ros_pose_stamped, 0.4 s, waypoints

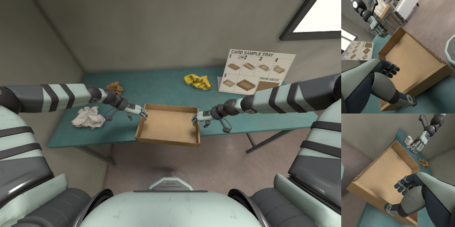R 433 -159 914, -1 0 -100, 27 96 0, 41, tips 12 12 104, 18 66 105, 3 66 105, -10 66 102. L 477 183 912, 1 -1 -100, -6 100 -1, 70, tips 13 2 104, 18 -80 105, 3 -80 105, -10 -81 103. Base. Head 0 55. Camera 127 0 1465, 57 0 -82, 0 -100 0
right_pose: {position: {x: 0.4331, y: -0.1589, z: 0.9135}, orientation: {x: -0.137, y: -0.991, z: 0.002, w: 0.003}}
right_gripper: {position: 0.0407}
right_thumb: {thumb_x: 0.0123, thumb_y: 0.0124, thumb_z: 0.1040}
right_index: {index_x: 0.0177, index_y: 0.0657, index_z: 0.1051}
right_middle: {middle_x: 0.0034, middle_y: 0.0657, middle_z: 0.1052}
right_ring: {ring_x: -0.0102, ring_y: 0.0665, ring_z: 0.1017}
left_pose: {position: {x: 0.4771, y: 0.1834, z: 0.9121}, orientation: {x: -0.030, y: 1.000, z: -0.005, w: 0.004}}
left_gripper: {position: 0.0701}
left_thumb: {thumb_x: 0.0127, thumb_y: 0.0024, thumb_z: 0.1044}
left_index: {index_x: 0.0176, index_y: -0.0803, index_z: 0.1054}
left_middle: {middle_x: 0.0033, middle_y: -0.0804, middle_z: 0.1053}
left_ring: {ring_x: -0.0103, ring_y: -0.0808, ring_z: 0.1025}
base: {forward: 0.0000, left: 0.0000, turn_left: 0.000}
head: {pan: 0.000, tilt: 0.959}

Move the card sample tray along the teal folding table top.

right_pose: {position: {x: 0.4332, y: -0.1588, z: 0.8939}, orientation: {x: -0.142, y: -0.990, z: 0.000, w: 0.003}}
right_gripper: {position: 0.0410}
right_thumb: {thumb_x: 0.0124, thumb_y: 0.0125, thumb_z: 0.1039}
right_index: {index_x: 0.0174, index_y: 0.0658, index_z: 0.1050}
right_middle: {middle_x: 0.0034, middle_y: 0.0659, middle_z: 0.1049}
right_ring: {ring_x: -0.0109, ring_y: 0.0660, ring_z: 0.1021}
left_pose: {position: {x: 0.4762, y: 0.1835, z: 0.8925}, orientation: {x: -0.030, y: 1.000, z: -0.005, w: 0.004}}
left_gripper: {position: 0.0585}
left_thumb: {thumb_x: 0.0127, thumb_y: -0.0046, thumb_z: 0.1044}
left_index: {index_x: 0.0176, index_y: -0.0733, index_z: 0.1054}
left_middle: {middle_x: 0.0033, middle_y: -0.0734, middle_z: 0.1053}
left_ring: {ring_x: -0.0103, ring_y: -0.0748, ring_z: 0.1025}
base: {forward: 0.0000, left: -0.0002, turn_left: 0.000}
